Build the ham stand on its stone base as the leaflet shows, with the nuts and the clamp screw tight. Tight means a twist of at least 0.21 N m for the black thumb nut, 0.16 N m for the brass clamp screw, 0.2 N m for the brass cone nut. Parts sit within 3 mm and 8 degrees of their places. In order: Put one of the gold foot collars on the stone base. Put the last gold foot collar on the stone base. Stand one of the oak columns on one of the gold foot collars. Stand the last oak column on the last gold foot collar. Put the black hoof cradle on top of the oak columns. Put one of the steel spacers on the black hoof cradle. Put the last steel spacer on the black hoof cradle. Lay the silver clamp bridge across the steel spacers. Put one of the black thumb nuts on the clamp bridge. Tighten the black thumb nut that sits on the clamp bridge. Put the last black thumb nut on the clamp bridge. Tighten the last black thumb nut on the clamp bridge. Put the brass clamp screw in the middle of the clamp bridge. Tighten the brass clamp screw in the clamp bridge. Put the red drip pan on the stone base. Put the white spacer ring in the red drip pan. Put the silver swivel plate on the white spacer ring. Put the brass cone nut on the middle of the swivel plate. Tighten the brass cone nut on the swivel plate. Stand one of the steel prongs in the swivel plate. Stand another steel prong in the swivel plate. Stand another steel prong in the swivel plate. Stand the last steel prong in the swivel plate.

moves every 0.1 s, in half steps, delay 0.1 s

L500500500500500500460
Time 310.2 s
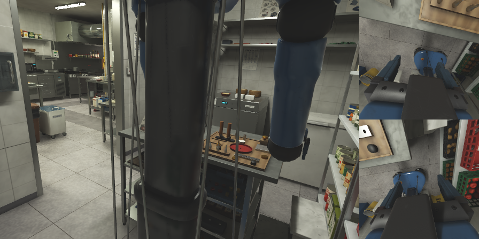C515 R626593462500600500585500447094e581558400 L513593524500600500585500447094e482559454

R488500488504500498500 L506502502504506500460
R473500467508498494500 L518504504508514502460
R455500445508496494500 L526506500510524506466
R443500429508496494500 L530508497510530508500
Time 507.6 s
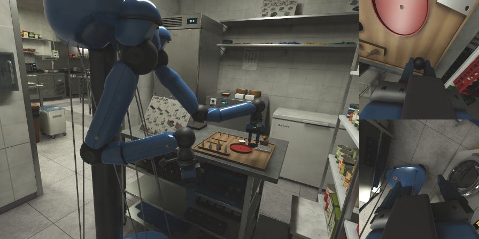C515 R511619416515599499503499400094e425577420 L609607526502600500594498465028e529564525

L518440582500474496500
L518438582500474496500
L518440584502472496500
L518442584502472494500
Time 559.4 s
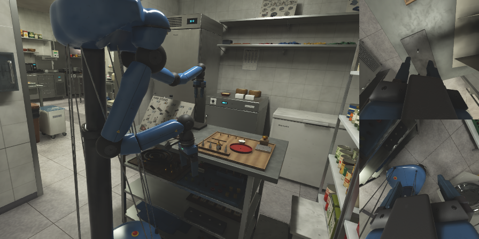C515 R514618465514599505544499410094e433577434 L542564667501600500409500458044e489526611

hold
hold
hold
hold
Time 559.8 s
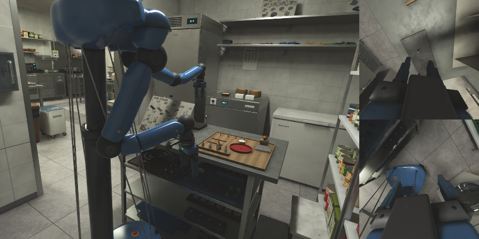C515 R514619465514599505544499410094e433577434 L543564667500600500409500458044e489526611

hold
L518508478500490500500
L539518455500480500500
L551526435500472500500
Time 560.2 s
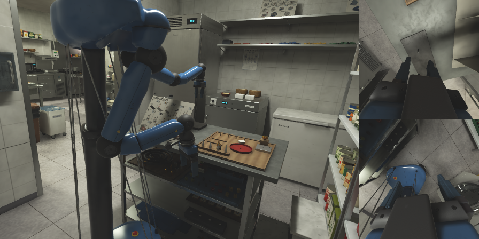C515 R514618466514599505544499410094e433577434 L544565665501600499411500455044e490526610

L557528421500466500500
L558530413500464500500
L554532413500462500500
L550534411500462500500
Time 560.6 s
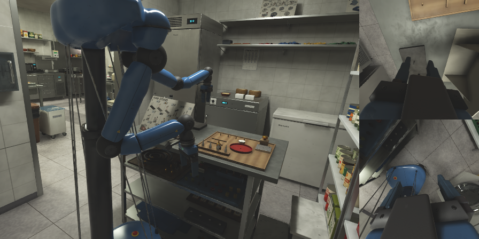C515 R514619465514599505544499410094e433577434 L556571649500600500424500435044e495532600

L546532409500464500500
L542532407498464500500
L538534405498462500500
L534534403500462500500
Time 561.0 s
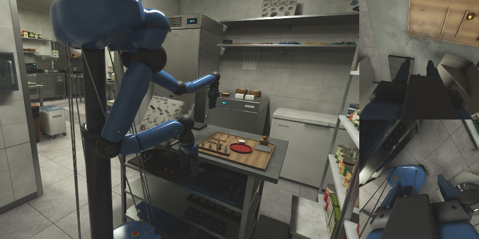C515 R514619465514599505544499410094e433577434 L566579628500600500446500416044e499539589

L530534403500462500500
L524536402500462500500
L520538402498464500500
L514538402498464500500
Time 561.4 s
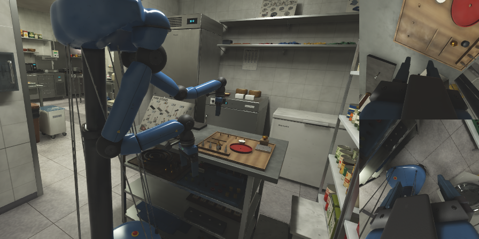C515 R514619465514599505544499410094e433577434 L573587607500600500473500404044e501545577

L510538400500462500500
L506540400500462500500
L500542402500464500500
L492546404500464500500
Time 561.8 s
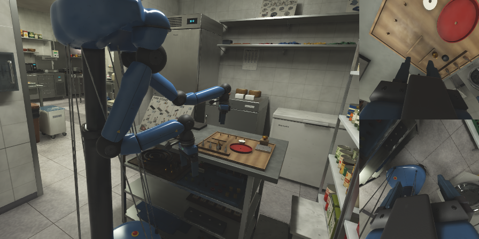C515 R514619465514599505544499410094e433577434 L575595585500600500501500400044e499552566

L486552408498464500500
L480556414498466500500
L477558422500470500500
L479554438500476500500
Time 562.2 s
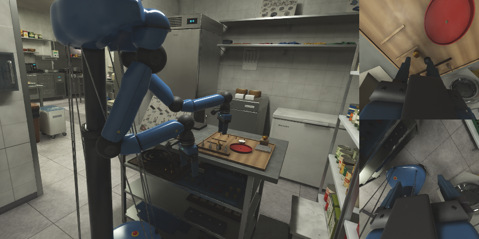C515 R514619465514599505544499410094e433577434 L573607564500600500528500404044e494560555

L483548456500482500500
L488538476498490500500
L494528490498496500500
L498514498
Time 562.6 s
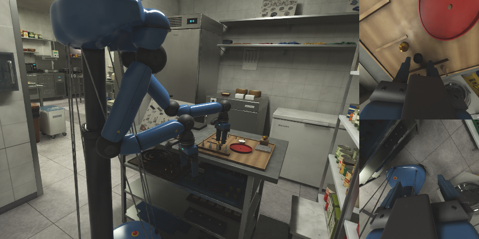C515 R514619465514599506544499410094e433577434 L569617554499600500541500409044e489564551

L500504500
hold
hold
hold
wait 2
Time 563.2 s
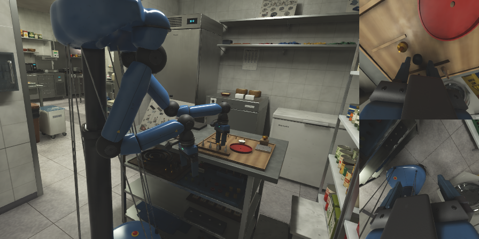C515 R514619465514599505544499410094e433577434 L569619554499600500541500409044e489565551

L494514500500500498500
L488530500502500498500
L490536500
L496530500
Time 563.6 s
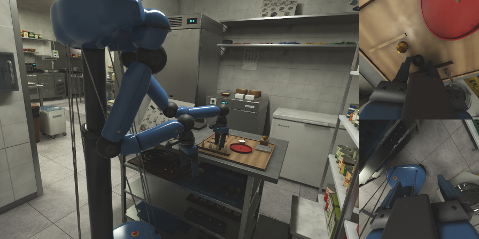C515 R514619465514599505544499410094e433577434 L567624554500600500541500409044e487566550

L498520500
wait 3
L500498500500500500460
L500498500500500500460
L500500500500500500460
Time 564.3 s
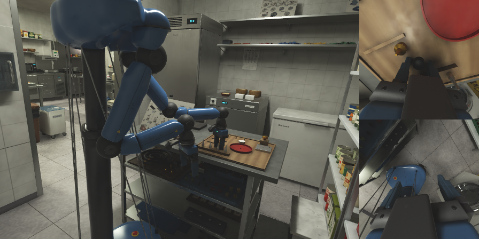C515 R514619465514599505544499410094e433577434 L567627554500600501541500409044e487567550

hold
L500500500500500500470
hold
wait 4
L500472506500498500500
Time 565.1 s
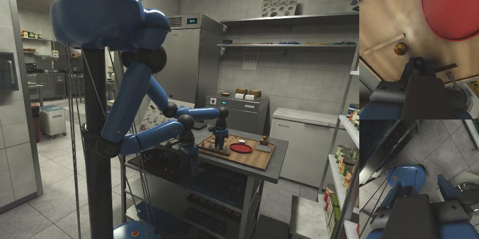C515 R514619465514599505544499410094e433577434 L567627554500600501541500409029e487567550

L498442514500494500500
L493422532500486498500
L491414552500480496500
L497412564500476494500
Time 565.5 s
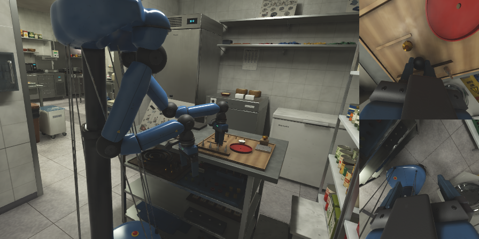C515 R514619465514599506544499410094e433577434 L566616557501600501546500411029e486567552

L505414570500474490500
L511418572502474486500
L515420574502474482500
L513422576502472482500
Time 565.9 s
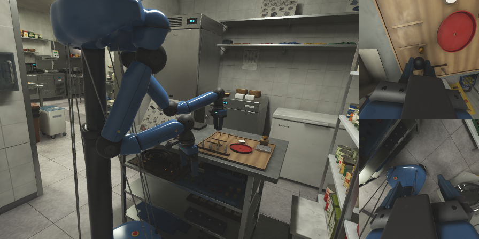C515 R514619465514599505544499410094e433577434 L567597572509600502562496422029e487566558

L508426582502472482500
L502434588502472482500
L494442592502470484500
L486452596502468488500
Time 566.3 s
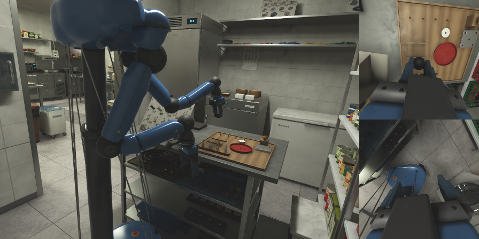C515 R514619465514599506544499410094e433577434 L569581590522597507576487436029e489563566

L478460600500468490500
L470468601500466492500
L464472599500466494500
L460474599500468494500
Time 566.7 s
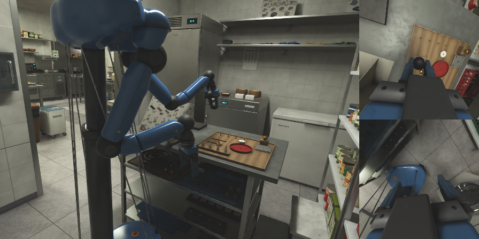C515 R514619465514599506544499410094e433577434 L564572612527595513588480457029e488560576

L456476597498468494500
L452478595498466494500
L448480595498466496500
L444482593498468496500
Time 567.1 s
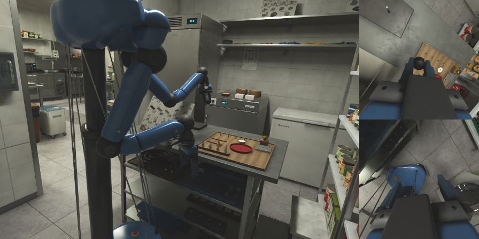C515 R514619465514599506544499410094e433577434 L555567634528594519595476481029e485558586

L440484591498468496500
L436486589498466498500
L434488587496466498500
L430492585494466498500
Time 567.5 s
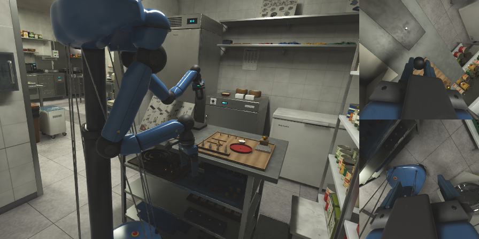C515 R514619465514599506544499410094e433577434 L542563654525594524596473506029e480555596

L426492581494466500500
L423494579494466500500
L421496575494466500500
L419498570494466500500
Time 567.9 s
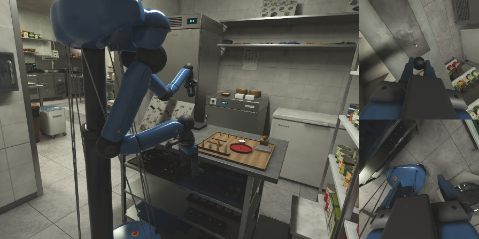C515 R514619465514599506544499410094e433577434 L526562673519595525591473532029e474551606

L415500568492464502500
L413500564490464502500
L411502560490464502500
L411502556490464502500
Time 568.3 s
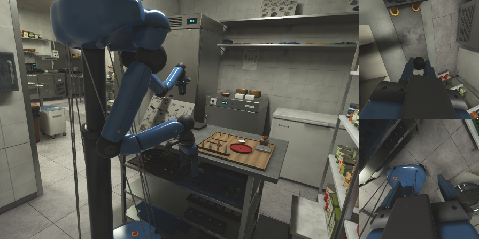C515 R514619465514599506544499410094e433577434 L507562688512597522579477557029e467546615

L411502550488464502500
L411504544488466502500
L413504538486466502500
L417504528484468504500
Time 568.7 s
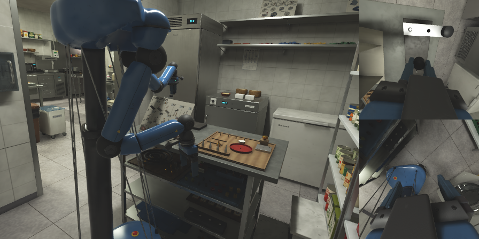C515 R514619465514599506544499410094e433577434 L488563699506599516561484578029e459539623

L422504521484470504500
L436506513486474504500
L450508507488480504500
L468514503492488502500
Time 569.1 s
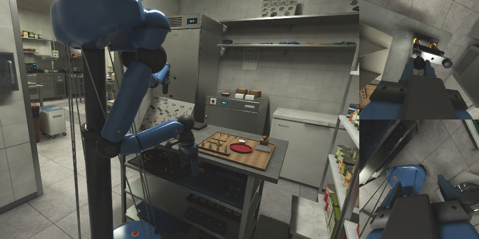C515 R514619466514599505544499410094e433577434 L471564705501600504541496591029e451532629

L484516502496494500500
L494512500
hold
hold
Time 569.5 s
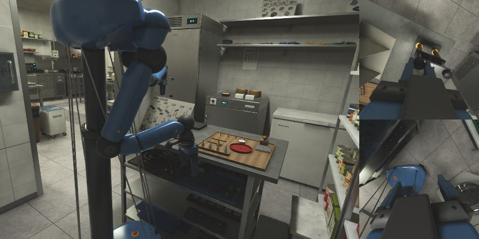C515 R514619465514599505544499410094e433577434 L466568705500600500536500593029e449531630

hold
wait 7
L518502496
L532504495
L526508494
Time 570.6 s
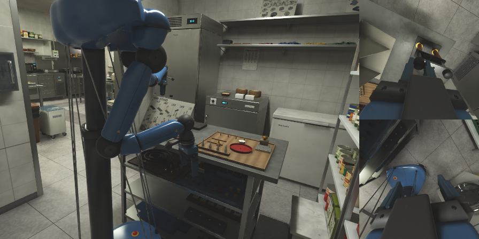C515 R514619465514599505544499410094e433577434 L468568705500600500536500593029e450531630

L514510496
L504510500
L500508500
L498508500
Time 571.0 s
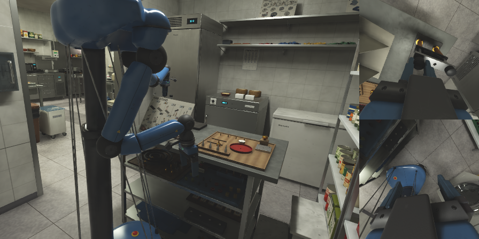C515 R514619465514599505544499410094e433577434 L472570704500600500536500593029e452531629

L498508500
L500508500
L500510500
hold
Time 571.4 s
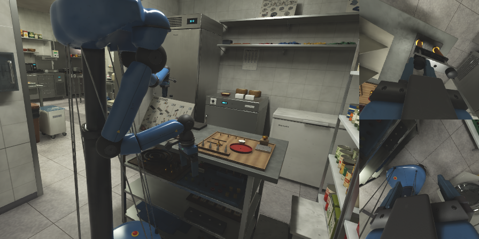C515 R514619465514599505544499410094e433577434 L471572704500600500536500593029e451532629

hold
L500504500500544500500
L500504500500588500500
L500504500502602500500
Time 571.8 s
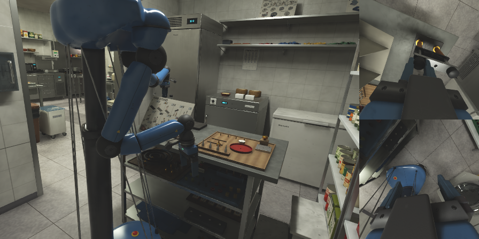C515 R514619465514599506544499410094e433577434 L472572704500600500548500588029e452532629

L500504500500604502500
L500504500500606502500
L500504500500606500500
L500504500500606500500
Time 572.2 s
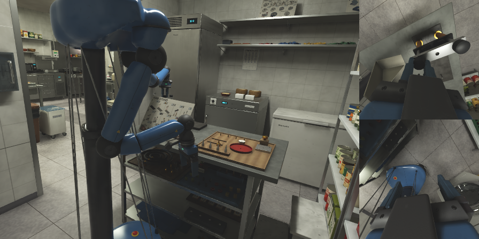C515 R514619465514599506544499410094e433577434 L471573704500600500596500529029e451532629

L500504500500606502500
L502502500500608502500
L502502500500608502500
L502502500500606502500
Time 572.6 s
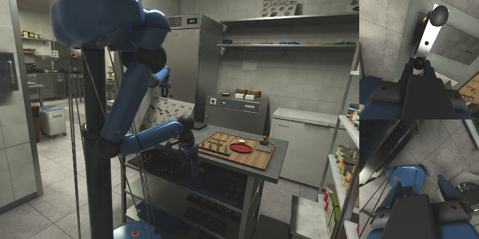C515 R514619465514599506544499410094e433577434 L471573704500600500587500451029e451532629

L502502500500606502500
L502502500502606502500
L502502500502606502500
L504502500500606502500
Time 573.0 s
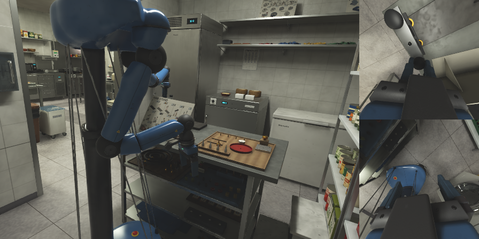C515 R514619465514599505544499410094e433577434 L471573704500600500526500403029e451532629

L504502498500606500500
L504502498500606500500
L504502498500606500500
L504502498500606500500
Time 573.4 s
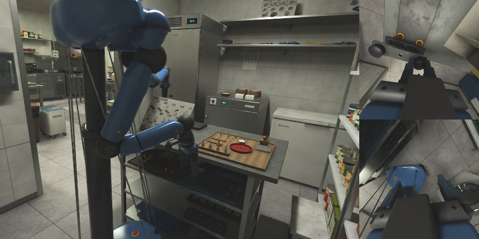C515 R514618466514599505544499410094e433577434 L471573704500600500450500414029e451532629

L502502496500606500500
L502502496500608500500
L502502496500600502500
L502502496500562500500
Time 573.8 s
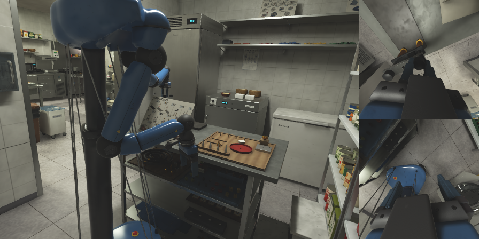C515 R514619466514599505544499410094e433577434 L471573705500600501403500476029e451532629

hold
hold
hold
L502502496500502500510
L502502496500502500509
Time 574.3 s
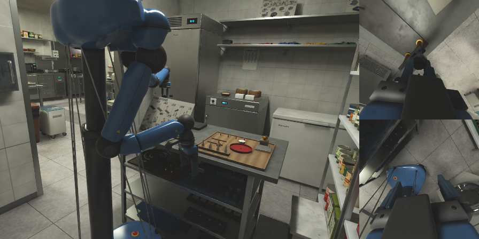C515 R514619466514599505544499410094e433577434 L471573705500600501400500503029e451532629

hold
hold
hold
hold
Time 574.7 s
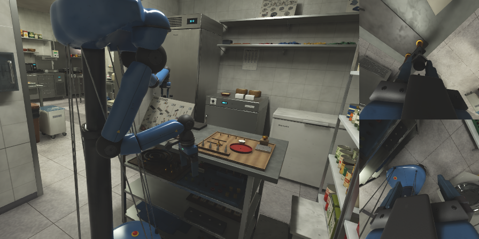C515 R514619465514599505544499410094e433577434 L472573704500600501400500504038e451533628

L498500500500474500500
L498500500500430500500
L500498500500400500500
L500498500500392500500
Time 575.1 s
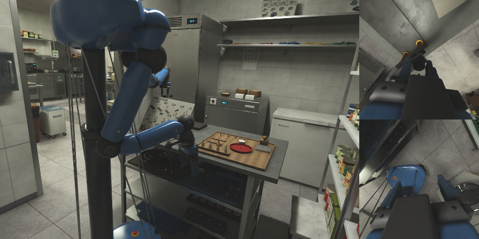C515 R514619465514599505544499410094e433577434 L471573704500600501402500479038e451533628

L500498500500390498500
L500500500500390498500
L500500500500392500500
L500498500500392500500
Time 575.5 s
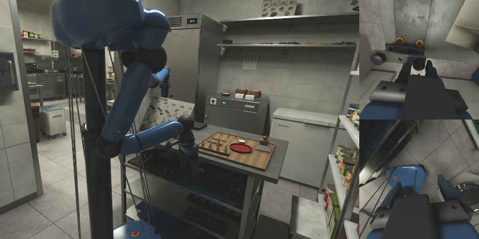C515 R514619465514599505544499410094e433577434 L471573704500600501450501414038e451533629

L500498498500390498500
L500500498500390498500
L500500500500390500500
L500498500500390500500
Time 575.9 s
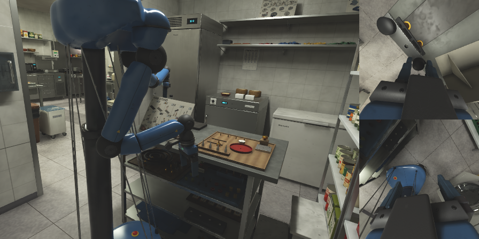C515 R514619465514599505544499410094e433577434 L471573704500600501530501405038e451533628

L500498500500390498500
L500500500500392498500
L498500500500392498500
L500498500500390500500
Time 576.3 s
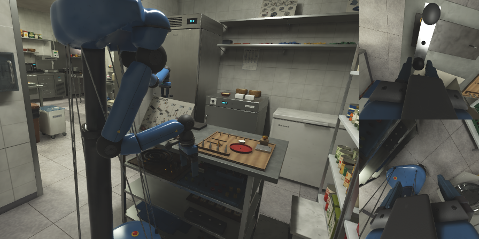C515 R514619465514599505544499410094e433577434 L472573704500600501591500458038e452533629

L500500500500390500500
L500500500500390498500
L500500498500390498500
L500498498500392498500
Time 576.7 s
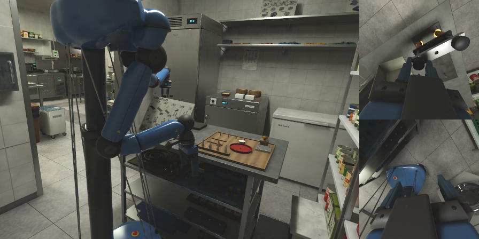C515 R514619465514599505544499410094e433577434 L471573704500600501592500540038e452532629

L500498500500392500500
L498498500500390500500
L500498500500390498500
L500500500500390498500
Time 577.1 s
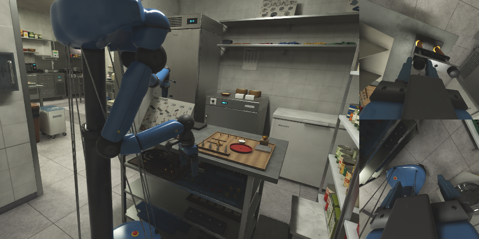C515 R514619465514599505544499410094e433577434 L471573704500600500532500595038e452532629

L500500500500390500500
L500500500500390500500
L500498500500392500500
L500498500500392500500
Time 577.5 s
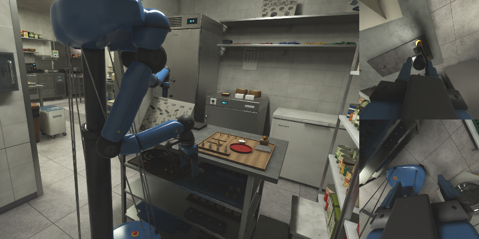C515 R514619465514599505544499410094e433577434 L471573704500600500451500587038e452532629

L500498500500416500500
L500500500502460500500
hold
L500500498500500500500
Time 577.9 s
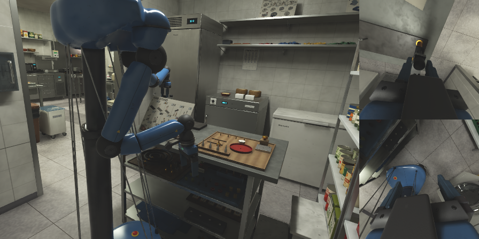C515 R514619465514599505544499410094e433577434 L471573704500600501411499546038e452532629

hold
L500500500500500500462
hold
hold
hold
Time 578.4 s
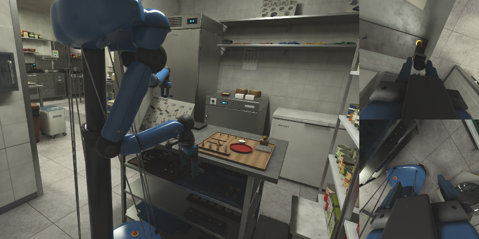C515 R514619465514599505544499410094e433577434 L471573704500600501411499545032e452533629

hold
hold
L502498498500526500500
L502498498500570500500
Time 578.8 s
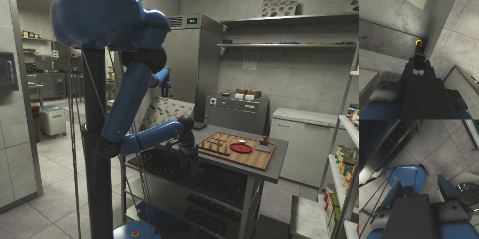C515 R514619466514599505544499410094e433577434 L471573704500600501412499547028e452533629

L502498498500600500500
L500498498500608500500
L502498498500610502500
L502498498500610502500
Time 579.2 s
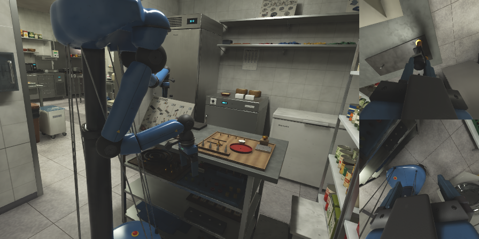C515 R514618466514599505544499410094e433577434 L471573704500600501467499594028e451533629

L502498498500610500500
L502498498500610500500
L502498498500608502500
L502498498500610502500
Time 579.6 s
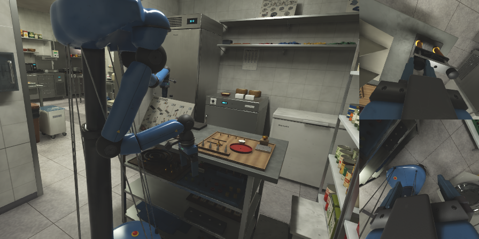C515 R514618466514599505544499410094e433577434 L471573704500600501547499588028e451533629

L502498498500610500500
L502498498498610500500
L502498498500610502500
L502498498500610502500
